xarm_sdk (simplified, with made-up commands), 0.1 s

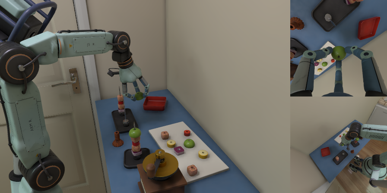R 401 70 172, 30 4 -95, 94 12 30, 36, tips 0 -26 147, 23 13 147, -22 13 147. Base. Camera -15 -738 605, 43 79 -44, 86 -51 -5
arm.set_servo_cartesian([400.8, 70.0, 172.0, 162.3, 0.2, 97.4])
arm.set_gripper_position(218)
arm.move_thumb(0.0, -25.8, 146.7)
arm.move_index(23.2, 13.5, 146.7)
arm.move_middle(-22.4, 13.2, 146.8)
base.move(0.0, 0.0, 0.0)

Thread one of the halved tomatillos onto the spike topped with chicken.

arm.set_servo_cartesian([392.5, 127.5, 187.7, 168.3, 1.2, 106.0])
arm.set_gripper_position(131)
arm.move_thumb(0.0, -20.7, 145.2)
arm.move_index(16.7, 10.0, 144.5)
arm.move_middle(-15.9, 9.1, 144.2)
